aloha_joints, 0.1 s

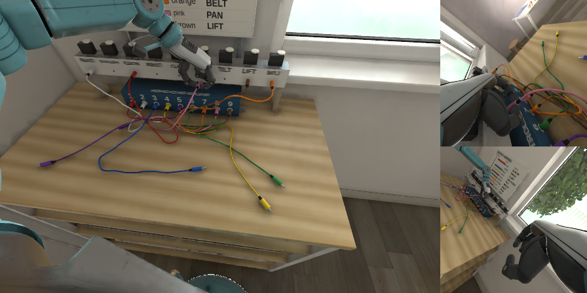R joints 82 96 -45 126 116 -55 -5, 433 -303 255, 16 23 -96, 76 59 27, 10, tips 17 29 106, 18 65 107, 6 44 74. L joints 117 51 -110 77 130 -58 -62, 602 267 113, 8 2 -100, -27 96 0, 0, tips 18 -36 105, 22 -56 108, 6 -45 63. Torso joints 201. Base. Camera 184 28 446, 56 23 -79, 38 -92 0
[2.035, 0.882, -1.920, 1.344, 2.276, -1.009, -1.085, 0.00, 0.018, -0.036, 0.105, 0.022, -0.056, 0.108, 0.006, -0.045, 0.063, 1.426, 1.678, -0.789, 2.198, 2.017, -0.969, -0.094, 0.11, 0.017, 0.029, 0.106, 0.018, 0.065, 0.107, 0.006, 0.044, 0.074, 0.201, 0.000, 0.000, 0.000]

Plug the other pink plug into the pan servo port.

[2.015, 0.858, -1.909, 1.291, 2.286, -1.019, -1.117, 0.00, 0.020, -0.047, 0.100, 0.021, -0.045, 0.101, 0.006, -0.045, 0.063, 1.426, 1.678, -0.789, 2.198, 2.018, -0.969, -0.095, 0.11, 0.017, 0.029, 0.106, 0.018, 0.065, 0.107, 0.006, 0.044, 0.073, 0.201, 0.000, 0.000, 0.000]
